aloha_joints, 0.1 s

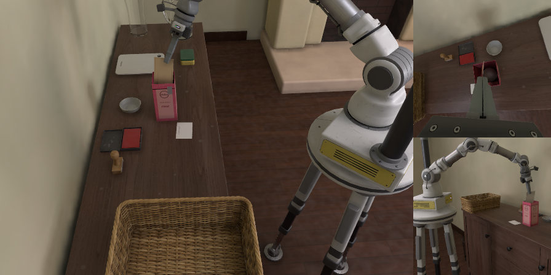R joints 6 54 24 66 6 50 156, 675 173 1047, 16 42 -89, 49 -82 -30, 0. Torso joints 380. Camera -111 884 1686, 46 -55 -70, -76 -65 0
[0.103, 0.936, 0.413, 1.155, 0.109, 0.871, 2.717, 0.00, 0.380]

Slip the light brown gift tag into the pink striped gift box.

[0.056, 0.957, 0.404, 1.151, 0.042, 0.863, 2.626, 0.01, 0.380]
